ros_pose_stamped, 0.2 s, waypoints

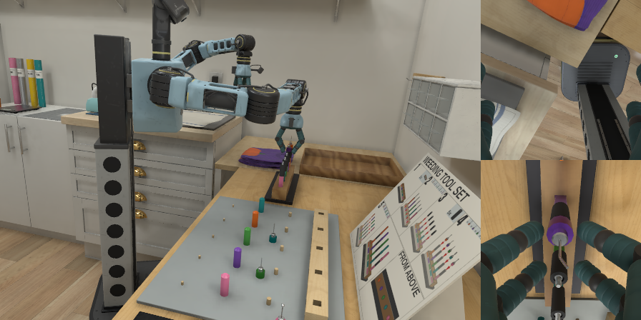R 518 -92 145, 0 0 -100, 92 -40 0, 25, tips 19 -20 131, 19 21 131, -19 20 131, -19 -20 131. L 393 225 299, 0 0 -100, 0 -100 0, 112, tips 19 66 131, 19 -66 131, -19 -66 131, -19 66 131. Base. Camera 66 -1250 466, 22 93 -29, 98 -21 6
right_pose: {position: {x: 0.5183, y: -0.0924, z: 0.1452}, orientation: {x: 0.838, y: 0.546, z: -0.002, w: 0.001}}
right_gripper: {position: 0.0248}
right_thumb: {thumb_x: 0.0188, thumb_y: -0.0205, thumb_z: 0.1313}
right_index: {index_x: 0.0186, index_y: 0.0206, index_z: 0.1307}
right_middle: {middle_x: -0.0186, middle_y: 0.0198, middle_z: 0.1307}
right_ring: {ring_x: -0.0186, ring_y: -0.0202, ring_z: 0.1309}
left_pose: {position: {x: 0.3932, y: 0.2249, z: 0.2986}, orientation: {x: 1.000, y: 0.000, z: -0.001, w: 0.001}}
left_gripper: {position: 0.1117}
left_thumb: {thumb_x: 0.0186, thumb_y: 0.0661, thumb_z: 0.1310}
left_index: {index_x: 0.0186, index_y: -0.0661, index_z: 0.1310}
left_middle: {middle_x: -0.0186, middle_y: -0.0661, middle_z: 0.1310}
left_ring: {ring_x: -0.0186, ring_y: 0.0661, ring_z: 0.1310}
base: {forward: 0.0000, left: 0.0000, turn_left: 0.000}

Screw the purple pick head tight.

right_pose: {position: {x: 0.5306, y: -0.0933, z: 0.1457}, orientation: {x: 0.602, y: 0.798, z: -0.002, w: -0.001}}
right_gripper: {position: 0.0243}
right_thumb: {thumb_x: 0.0188, thumb_y: -0.0205, thumb_z: 0.1308}
right_index: {index_x: 0.0186, index_y: 0.0203, index_z: 0.1307}
right_middle: {middle_x: -0.0186, middle_y: 0.0201, middle_z: 0.1307}
right_ring: {ring_x: -0.0186, ring_y: -0.0200, ring_z: 0.1308}
left_pose: {position: {x: 0.3932, y: 0.2249, z: 0.2988}, orientation: {x: 1.000, y: 0.000, z: -0.001, w: 0.001}}
base: {forward: -0.0001, left: 0.0001, turn_left: 0.000}
